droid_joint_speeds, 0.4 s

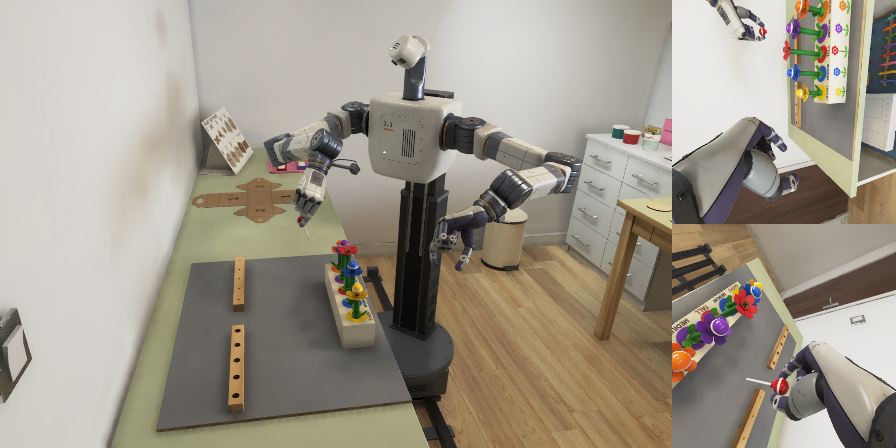R joints 78 17 -69 90 41 -84 17, 644 -19 256, 25 -35 -90, 77 63 -3, 12, tips 15 27 124, 15 63 126, 7 45 63, -10 42 57, -22 41 52. L joints 77 68 -70 80 111 -46 -92, 680 417 276, 70 15 -70, -22 98 -1, 23, tips 15 -21 124, 15 -73 125, 7 -44 74, -10 -40 66, -21 -39 59. Torso joints 713. Base. Camera 1625 765 806, -75 -52 -41, -57 82 1

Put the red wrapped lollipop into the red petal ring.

[0.22, -0.52, -0.27, -0.23, -0.28, 0.07, -0.16, 1.00, 0.000, 0.000, 0.000, 0.000, 0.000, 0.000, 0.000, 0.000, 0.000, 0.000, 0.000, 0.000, 0.000, 0.000, 0.000, 0.01, 0.00, 0.00, 0.00, 0.00, -0.01, 0.01, 0.76, 0.000, 0.000, 0.000, 0.000, 0.000, 0.000, 0.000, 0.000, 0.000, 0.000, 0.000, 0.000, 0.000, 0.000, 0.000, -0.003, 0.000, 0.000, 0.000]
